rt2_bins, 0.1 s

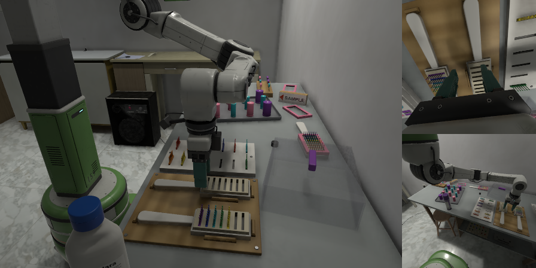R 598 -437 922, 0 -1 -100, 0 100 -1, 54. Base. Camera 690 -987 1314, -15 88 -45, 99 15 -3

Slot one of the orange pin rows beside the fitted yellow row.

0 117 142 128 128 128 128 109 128 128 128
